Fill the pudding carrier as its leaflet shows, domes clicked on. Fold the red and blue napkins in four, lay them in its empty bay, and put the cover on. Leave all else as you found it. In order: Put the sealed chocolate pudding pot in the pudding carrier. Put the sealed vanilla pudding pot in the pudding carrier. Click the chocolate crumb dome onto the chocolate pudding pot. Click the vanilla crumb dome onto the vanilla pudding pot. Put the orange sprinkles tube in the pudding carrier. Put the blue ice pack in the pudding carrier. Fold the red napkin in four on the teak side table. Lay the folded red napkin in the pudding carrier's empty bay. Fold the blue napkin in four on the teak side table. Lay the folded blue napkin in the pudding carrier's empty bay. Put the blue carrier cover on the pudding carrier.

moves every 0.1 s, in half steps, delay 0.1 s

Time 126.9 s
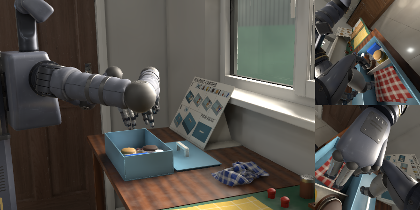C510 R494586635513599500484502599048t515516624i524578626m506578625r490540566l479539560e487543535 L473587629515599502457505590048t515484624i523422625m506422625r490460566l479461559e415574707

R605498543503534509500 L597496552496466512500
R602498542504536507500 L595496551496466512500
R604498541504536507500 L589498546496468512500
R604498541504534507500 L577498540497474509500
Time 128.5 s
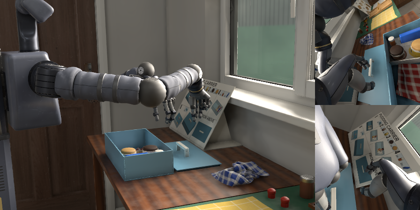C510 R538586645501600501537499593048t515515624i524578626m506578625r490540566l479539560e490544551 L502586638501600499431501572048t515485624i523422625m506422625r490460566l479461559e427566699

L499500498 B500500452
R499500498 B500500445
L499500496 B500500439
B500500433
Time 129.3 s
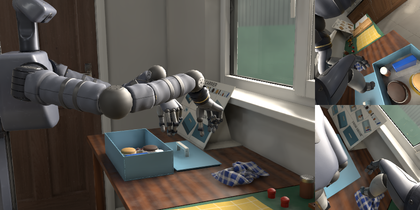C510 R539586580501600501568499573048t515515624i524578626m506578625r490540566l479539560e459544509 L504586587500600499462501593048t515485624i523422625m506422625r490460566l479461559e457566669

B500500417
L500500500500500500500 B500500417
B500500419
B500500421
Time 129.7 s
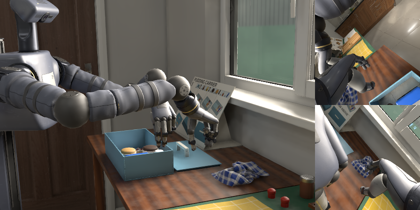C510 R527586539501600501584499554048t515515624i524578626m506578625r490540566l479539560e432544490 L494586554500600498487502599048t515485624i523422625m506422625r490460566l479461559e469566646

B500500424
B500500428
B500500433
B500500438
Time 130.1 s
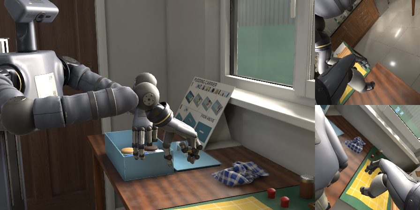C510 R507586505501600500594499534048t515515624i524578626m506578625r490540566l479539560e404544479 L479586528500600499509501600048t515485624i523422625m506422625r490460566l479461559e474566623

R501500502 B500500445
L501498502 B500500453
B500500461
L501500504 B500500469
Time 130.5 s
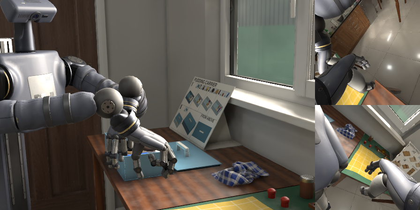C510 R489586484501600500598499519048t515515624i524578626m506578625r490540566l479539560e384544475 L464586511500600499525501597048t515485624i523422625m506422625r490460566l479461559e475566607

R503500503 B500500478
B500500487
L503500501 B502500496
B511500500
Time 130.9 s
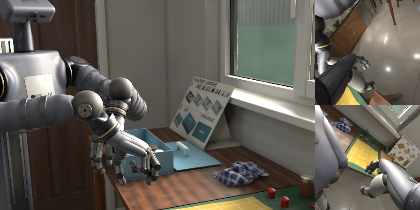C510 R482586478501600500599499513048t515515624i524578626m506578625r490540566l479539560e379544474 L459586506500600499531501595048t515485624i523422625m506422625r490460566l479461559e475566602

R503500501 L503500501 B526500501
B541500501
B551500501
B555500500
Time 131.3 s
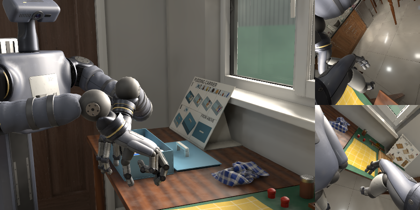C510 R493585472502600500599499513048t515515624i524578626m506578625r490540566l479539560e392544466 L469585500500600498530502595048t515485624i523422625m506422625r490460566l479461559e489566594

B553500500
B545500500
B532500500
B516500500
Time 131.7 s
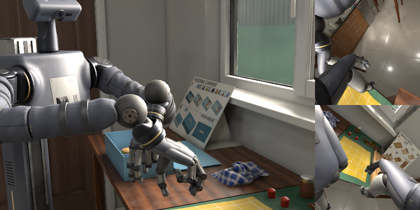C510 R512586460501600500599499513048t515515624i524578626m506578625r490540566l479539560e409544456 L488586488499600499530501595048t515485624i523422625m506422625r490460566l479461559e505566584

R493494504499500498500 B504500504
B499500514
B499500527
R505502503 L505500503500498500500 B500500540
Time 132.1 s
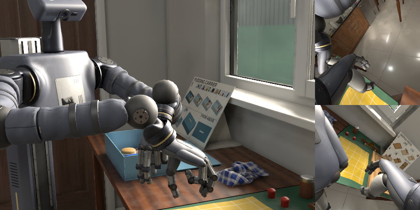C510 R515585462502600500599498516048t515515624i524578626m506578625r490540566l479539560e414544455 L491585489500600499528501596048t515485624i523422625m506422625r490460566l479461559e506566587

R509504501 B500500550
B500500559
R499496504 L499498503 B500500566
L499498503 B500500572
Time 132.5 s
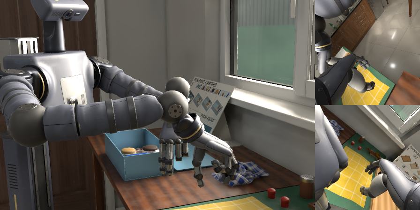C510 R535586482502600500595498531048t515515624i524578626m506578625r490540566l479539560e438544460 L507586505500600499512501599048t515485624i523422625m506422625r490460566l479461559e505566606

B500500576
B500500577
R501500502500498500500 B500500576
R498498501 B500500574
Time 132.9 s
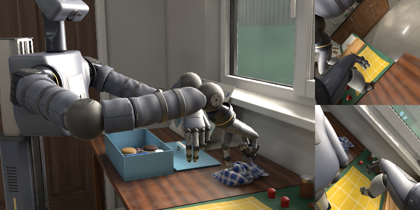C510 R556586516501600501586499552048t515515624i524578626m506578625r490540566l479539560e466544473 L524586532500600499489501599048t515485624i523422625m506422625r490460566l479461559e499566630

B500500569
B500500562
R499500498 B500500553
B500500543
